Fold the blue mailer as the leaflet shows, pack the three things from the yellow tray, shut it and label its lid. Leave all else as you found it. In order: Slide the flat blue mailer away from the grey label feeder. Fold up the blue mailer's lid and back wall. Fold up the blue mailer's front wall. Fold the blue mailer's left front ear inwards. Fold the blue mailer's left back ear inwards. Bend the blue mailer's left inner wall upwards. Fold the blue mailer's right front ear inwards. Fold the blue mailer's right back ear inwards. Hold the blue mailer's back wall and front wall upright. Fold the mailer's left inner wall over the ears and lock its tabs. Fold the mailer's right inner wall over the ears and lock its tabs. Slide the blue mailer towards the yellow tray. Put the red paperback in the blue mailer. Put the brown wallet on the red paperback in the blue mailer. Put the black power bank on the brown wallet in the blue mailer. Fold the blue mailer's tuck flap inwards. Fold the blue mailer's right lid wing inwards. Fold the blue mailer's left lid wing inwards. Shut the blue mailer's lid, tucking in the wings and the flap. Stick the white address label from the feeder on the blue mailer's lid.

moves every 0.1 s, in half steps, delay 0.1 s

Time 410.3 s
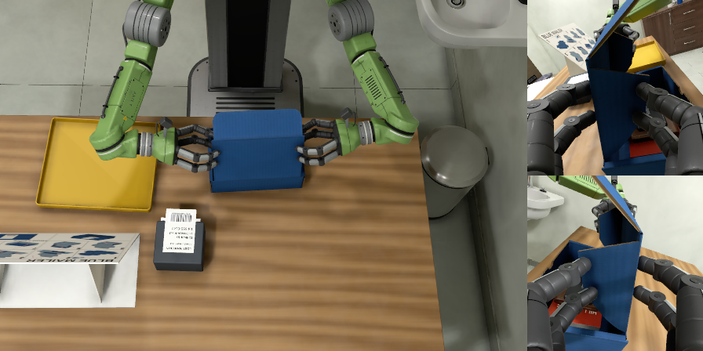C566 R482855424599517500506461408045t518468647i518529647m482528647r482472647e442823495 L537855428402516486494539592043t517529647i518471647m482472646r482528647e569829506

R499534535452500495500i500495500 L497534533453500497500t503495499i500506500m500501501
R500524522469498498500i500494500 L498522521469500498500i500508499
hold
hold
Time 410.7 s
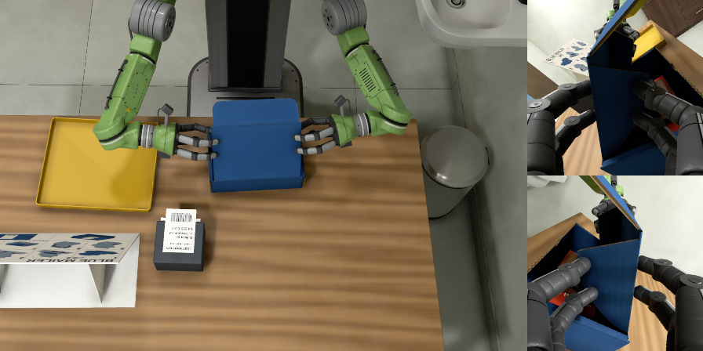C566 R482861430599513495505433426045t518467647i518528647m482528647r482472647e443830503 L536861434403513481495567574038t520525646i518472647m482472647r482528647e567835514

L498500502
hold
R494498501
R455490499504502501500
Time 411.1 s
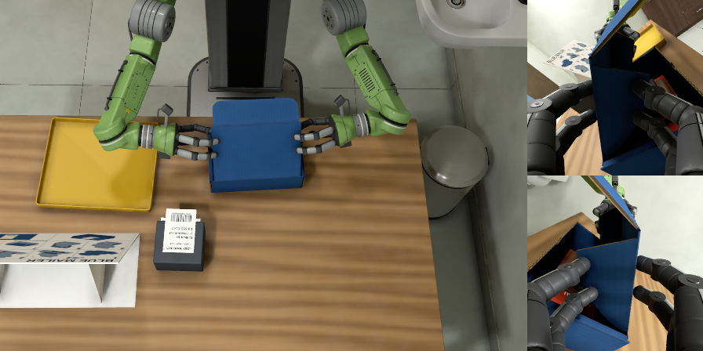C566 R482861430599513496506433426044t518467647i518527647m482528647r482472647e443830503 L536861434403513481495567574036t521525646i518473647m482473647r482528647e567835514

R418476498515504501500
R433442513548510505500i500502499
R472410532581516508500
R495400544591518508500
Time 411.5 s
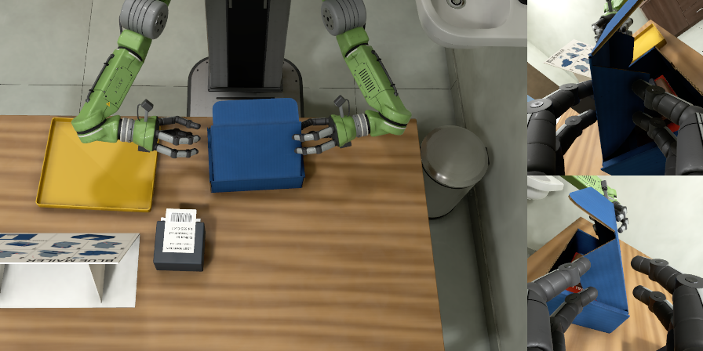C566 R469853431598517494502453412042t518467647i518526647m482528647r482472647e439825502 L536861434403513481495567574036t521525646i518473647m482473647r482528647e567835515

R502434530560512504500i500501500
R502476510523504502500 L500500502
R500496500
hold
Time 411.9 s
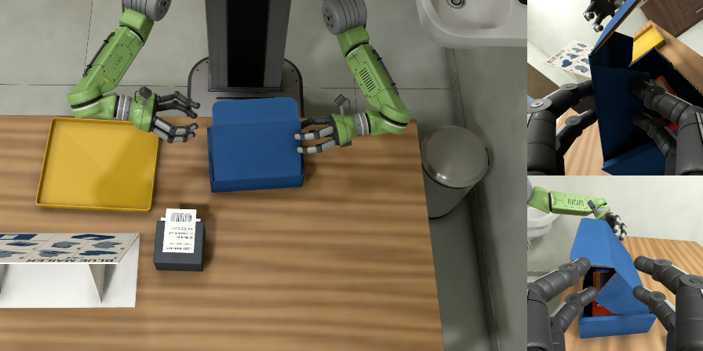C566 R469842436597523493496487401044t518467647i518528647m482528647r482472647e441817510 L536861434403513481495567574036t521524646i518473647m482473647r482528647e567835514

hold
hold
L501498504
hold
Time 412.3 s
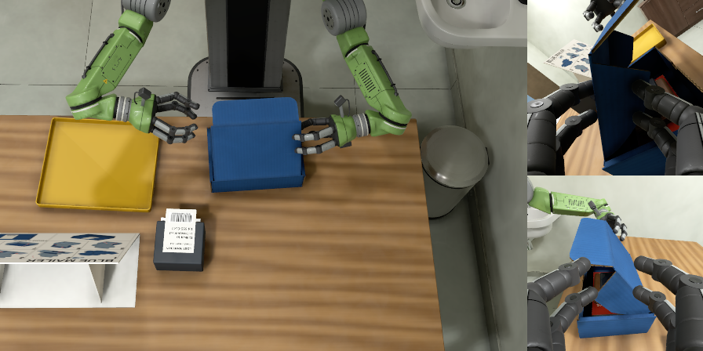C566 R469842436597522493496487401044t518467647i518528647m482528647r482472647e441817509 L536861434403513481495567574035t521524646i518473647m482473647r482528647e567835514

hold
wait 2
R500476510521504502500
R499458516537508503500e505482513
R501466514529506502500e504492511
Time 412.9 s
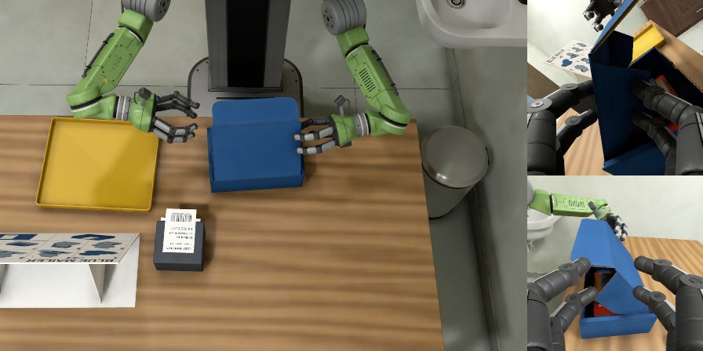C566 R469840436597523494495493400044t518467647i518528647m482528647r482472647e441816510 L536861434403513481495567574035t521524646i518473647m482473647r482528647e567835514

hold
hold
hold
R554500505500492500500
